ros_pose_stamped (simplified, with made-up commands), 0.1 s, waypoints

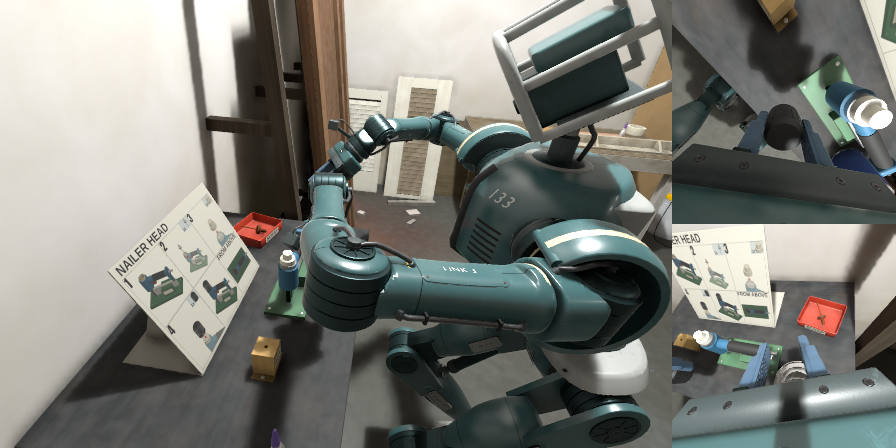R 465 -256 845, 71 24 -67, 33 -94 1, 40. L 403 4 756, 0 -1 -100, 61 -79 0, 45. Base. Camera 340 617 1271, 6 -85 -52, -99 -11 5
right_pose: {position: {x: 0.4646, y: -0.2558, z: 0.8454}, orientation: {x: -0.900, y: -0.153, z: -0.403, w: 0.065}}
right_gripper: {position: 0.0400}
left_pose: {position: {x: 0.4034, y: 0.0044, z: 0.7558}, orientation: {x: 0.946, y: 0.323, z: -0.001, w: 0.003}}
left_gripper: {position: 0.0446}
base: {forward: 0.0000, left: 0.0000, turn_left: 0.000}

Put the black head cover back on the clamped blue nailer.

right_pose: {position: {x: 0.4652, y: -0.2549, z: 0.8454}, orientation: {x: -0.899, y: -0.155, z: -0.403, w: 0.065}}
left_pose: {position: {x: 0.4353, y: -0.0123, z: 0.8058}, orientation: {x: 0.809, y: 0.588, z: -0.003, w: 0.001}}
left_gripper: {position: 0.0347}
base: {forward: 0.0004, left: 0.0001, turn_left: 0.000}
